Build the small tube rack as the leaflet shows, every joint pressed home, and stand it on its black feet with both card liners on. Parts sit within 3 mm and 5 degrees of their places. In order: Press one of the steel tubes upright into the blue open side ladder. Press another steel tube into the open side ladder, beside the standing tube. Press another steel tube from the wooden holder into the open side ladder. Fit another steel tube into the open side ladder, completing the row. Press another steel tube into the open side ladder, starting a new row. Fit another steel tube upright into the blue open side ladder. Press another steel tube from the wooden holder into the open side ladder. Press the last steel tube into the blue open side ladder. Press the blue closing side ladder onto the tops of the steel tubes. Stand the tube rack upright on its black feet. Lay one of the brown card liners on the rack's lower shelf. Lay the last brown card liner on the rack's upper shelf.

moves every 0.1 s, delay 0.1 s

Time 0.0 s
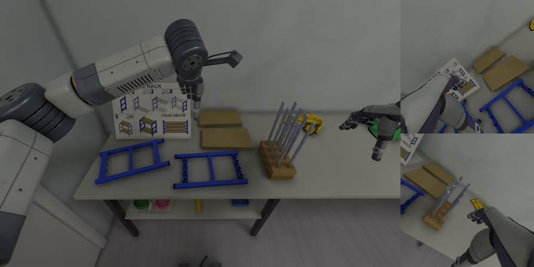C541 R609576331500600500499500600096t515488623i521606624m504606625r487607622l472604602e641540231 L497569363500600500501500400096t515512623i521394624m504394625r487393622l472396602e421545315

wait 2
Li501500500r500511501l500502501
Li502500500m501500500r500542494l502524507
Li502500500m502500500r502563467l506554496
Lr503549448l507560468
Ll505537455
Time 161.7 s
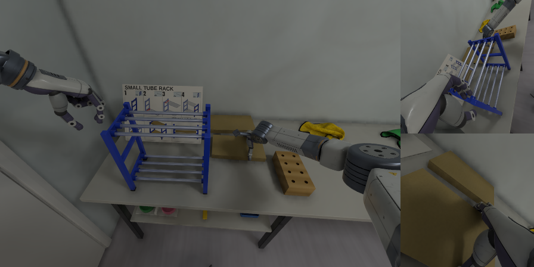C541 R561654396500600497509503600096t515463606i521631606m504630609r488631605l469625583e599575305 L429562333500600500430500429030t515476625i524431625m506431625r490460566l479460559e364540255

R499501450500492500500i501498501e535495475
R499501447500492500500e534493474
R499502447500492500500
R498501447500492500500
R498502446499492500500
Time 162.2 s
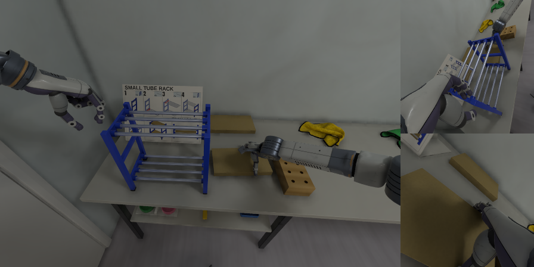C541 R560654375500600498498502600096t515463606i522630606m504630609r488631605l469625583e615572294 L428562333500600500430500429030t515476625i524431625m506431625r490460566l479460559e364540256

R498501447500493500500t499501501
R498501449500493501500i499498502
R498501452500493501500e519495475
R499501457500494500500
R499499462500494500500
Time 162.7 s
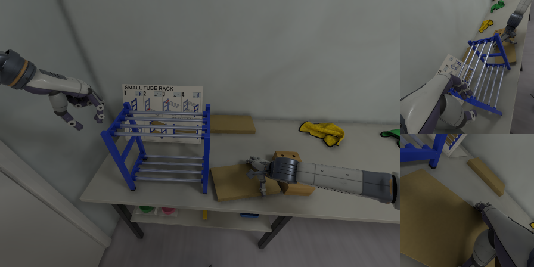C541 R559654348500600497484503599096t514464606i521630607m504630609r488631605l469625583e626572281 L428562333500600500430500429030t515476625i524431625m506431625r490460566l479460559e364540256

R499497469500495500500t501500500
R499487478
R499474490i500498501
R499465498i500500499
R500464500i500501499
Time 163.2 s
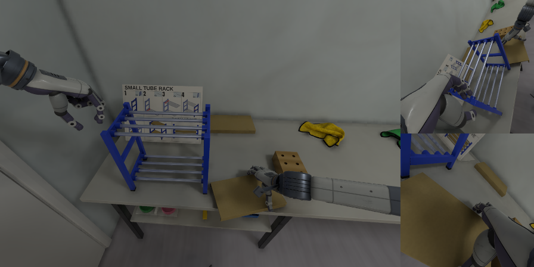C541 R559649335501600498478502597096t515464606i521628608m504630609r488631605l469625584e631569274 L428562333500600500430500429030t515476625i524431625m506431625r490460566l479460559e363540255

R500474500
hold
R500498500
hold
hold
hold
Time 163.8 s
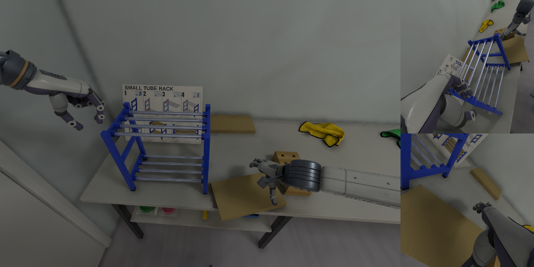C541 R559639335501600498478503597096t515464606i521629607m504630609r488631605l469625584e633565272 L428562333500600500430500429030t515476625i524431625m506431625r490460566l479460559e364540255

Rt500503503i501497504m500498501r500498501
Rt503509509i502489510m501492506r499476509l500492509
Rt500517513i502482514m502484512r500429500l504456522
Rt501519513i502482512m502480514r502419473l508423503
Rt501515508i501486507m501484510r503443456l509429466
Rt500508504l506463456
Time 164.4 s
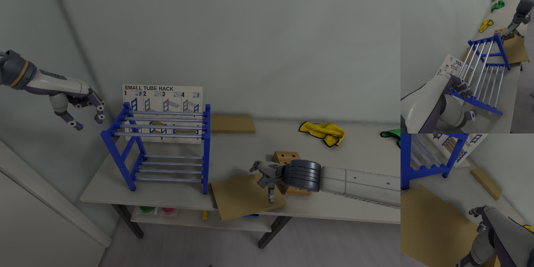C541 R559639335501600498478502597096t516479619i523613621m506615620r488561604l473576605e633565272 L428562333500600500430500429030t515476625i524431625m506431625r490460566l479460559e364540255

Rt498503501r501496486
hold
R500500499500499501500t499509501i500490501m500492500r500500495l500500497
R498499493502495504500t500514501i500483501m500488500r500500496
R496498487504491507500t500514501i500485501m500488500
